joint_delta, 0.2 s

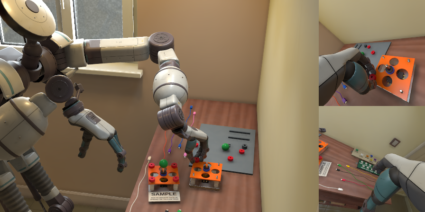R joints 83 66 -30 126 -112 98 -135, 618 -331 319, 0 0 -100, 100 0 0, 119, tips 21 -14 152, 30 130 154, 6 130 155. L joints 121 30 -110 98 64 -97 130, 770 141 74, 0 2 -100, -49 -87 -2, 14, tips 21 -43 152, 34 -79 155, 8 -76 154. Torso joints 465. Base. Camera 1216 -1279 1059, -35 82 -45, 92 40 1

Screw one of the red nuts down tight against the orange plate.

R500501500500500500499500 L513573486583397657279486t503475491i498516495m499513494 B500500500
